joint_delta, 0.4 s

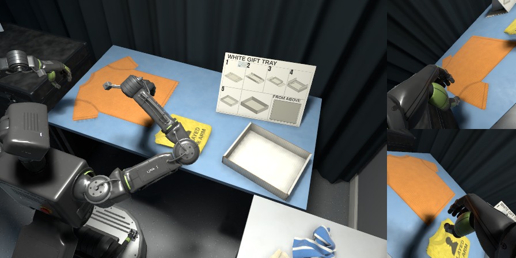R joints 105 47 -64 112 81 -94 48, 461 -156 1021, 8 1 -100, 96 26 8, 26, tips 15 27 124, 21 67 126, 4 67 126, -12 68 121, -27 69 109. L joints 126 63 -88 117 -87 82 -137, 427 224 1020, 8 -2 -100, -96 25 -8, 38, tips 15 -21 124, 21 -73 126, 4 -74 125, -12 -74 121, -28 -75 110. Torso joints 232. Base. Camera -271 -656 1892, 59 22 -78, 36 -93 1

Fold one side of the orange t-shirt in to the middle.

R500501500500500501500501t500500500i500500499m500501501r500500500l500500500 L500499500500500500500501t500500500i500500500l500500500 B496514502
